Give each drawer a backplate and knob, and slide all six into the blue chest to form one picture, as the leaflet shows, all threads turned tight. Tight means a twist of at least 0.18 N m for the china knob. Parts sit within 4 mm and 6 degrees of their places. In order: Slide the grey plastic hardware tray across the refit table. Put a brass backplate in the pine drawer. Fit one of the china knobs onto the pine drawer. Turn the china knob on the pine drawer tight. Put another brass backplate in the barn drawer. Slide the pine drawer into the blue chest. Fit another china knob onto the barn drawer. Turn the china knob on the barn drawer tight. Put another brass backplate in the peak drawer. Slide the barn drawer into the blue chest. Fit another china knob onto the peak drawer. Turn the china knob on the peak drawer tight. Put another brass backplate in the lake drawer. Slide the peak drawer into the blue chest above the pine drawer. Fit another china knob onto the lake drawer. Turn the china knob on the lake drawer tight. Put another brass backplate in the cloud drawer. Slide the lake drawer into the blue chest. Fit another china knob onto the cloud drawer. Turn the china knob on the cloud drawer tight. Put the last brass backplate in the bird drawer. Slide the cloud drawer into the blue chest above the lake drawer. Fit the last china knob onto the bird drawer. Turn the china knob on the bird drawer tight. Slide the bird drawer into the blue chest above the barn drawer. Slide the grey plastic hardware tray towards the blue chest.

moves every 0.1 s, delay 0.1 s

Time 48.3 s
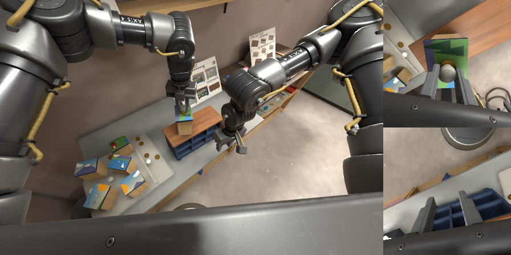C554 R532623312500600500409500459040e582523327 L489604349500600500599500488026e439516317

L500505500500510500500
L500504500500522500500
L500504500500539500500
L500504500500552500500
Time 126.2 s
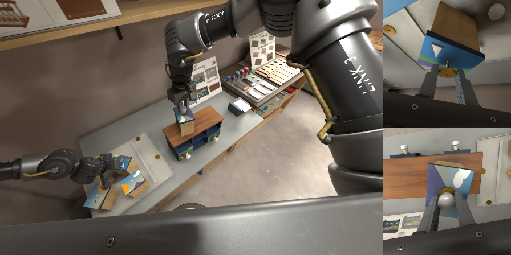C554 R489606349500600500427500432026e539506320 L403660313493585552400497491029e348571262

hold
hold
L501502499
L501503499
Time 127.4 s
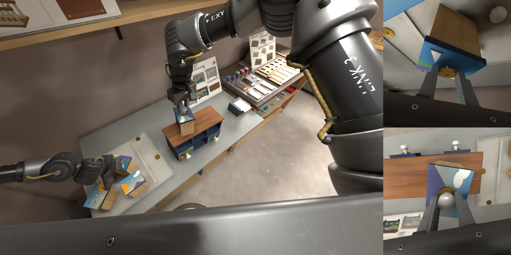C554 R489606349500600500427500432026e539506320 L403662312493585552400497492029e348572261

hold
hold
L501500500
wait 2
R501502499 L500500500500500500511
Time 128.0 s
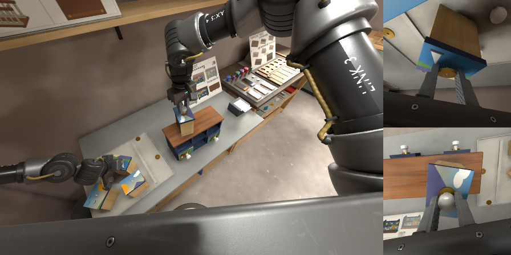C554 R489606349500600500427500432026e539506320 L403663312493585552400497491029e348573260

R501504499500501500500
R501504499500510500500
R501503499500521500500 L500499499
R501503499500538500500 L501495496499502501500
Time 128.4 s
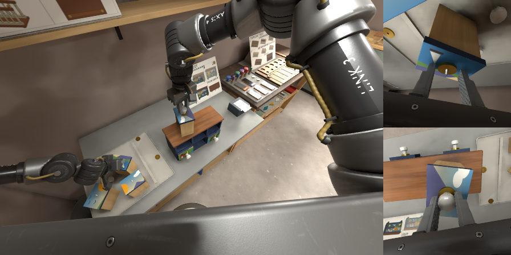C554 R489607349500600500421500438026e539507321 L403663313493585552400497491040e348573261

R501503499500551500500 L501489493498505503500
R501503499500558500500 L498480490495513505500
R500503499499561501500 L492476488491522508500
R500503499499561501500 L481480494487531510500
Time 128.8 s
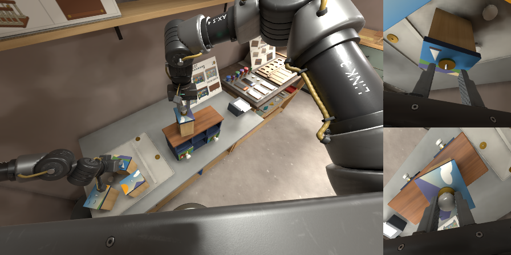C554 R489607349500600501400500500026e541511323 L403657309495587549400493503040e347570260

R500503498499561501500e505514506 L471489502485537512500
R500503498500561500500 L466499510484541512500e496478499
R500503499500561500500 L467507515484543512500
R500503499499562501500e502509504 L470516519484544511500
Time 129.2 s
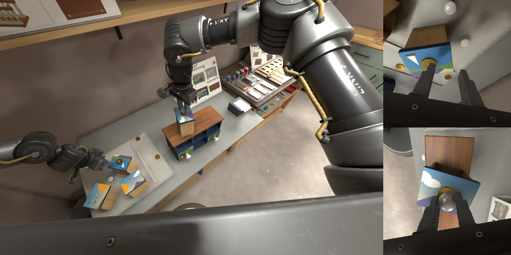C554 R490607349500600501431499573026e544516326 L392654311502595532417484553040e344560258

R500503499499562501500e502505502 L473525521484543511500
R499503499499562501500e501503501 L479538521484540509500
R499503499500561501500e500501500 L484548519485537506500
R499503499500561501500e500503501 L490554513488531504500
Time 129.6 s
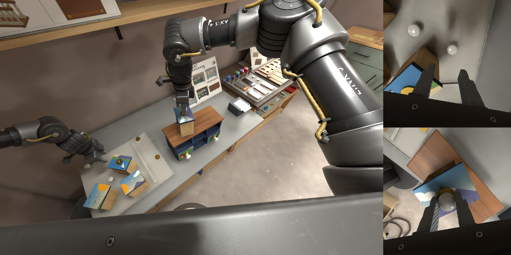C554 R490607349500600500507500600026e544518326 L383666318501600509460492591040e349560270

R499503499500561500500e500503501 L495551508493524502500
R499503499500561500500e500503501 L498538503497515501500
R499503499500559500500 L499525501
R499503499500548501500 L499512500501503500500
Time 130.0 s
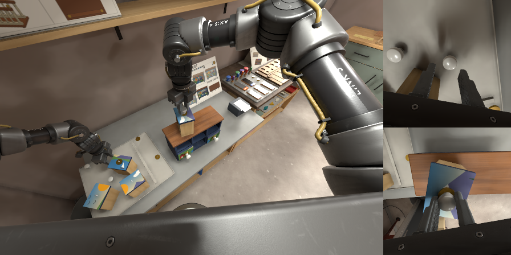C554 R489607349500600501577499564026e544518326 L381683321500600500489500599040e360569283

R499503499500535501500
R500503499499520501500
hold
hold
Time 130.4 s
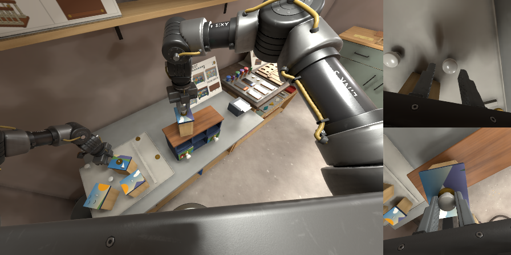C554 R489607349500600501596500528026e545521327 L381685321500600500490500600040e361571283

hold
R500494500499501501500e502493498 L499501503
R502485499499500503500e508484497 L497503504
R511474496498499506500 L498508503
R524471490497498510500 L499512500
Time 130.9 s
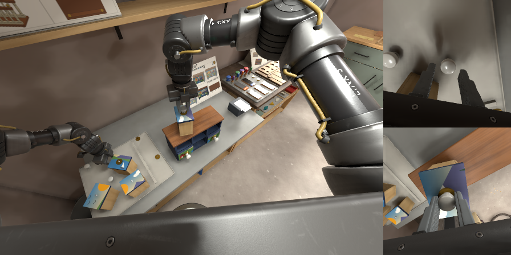C554 R489604348498600500596502527026e546519327 L380686322500600500490500600040e361571283

R540479484496498515500 L501514499
R554492479495498519500 L502512500
R560506476493502523500e614529490 L502508500
R559514476493506525500 L501504500500499500460
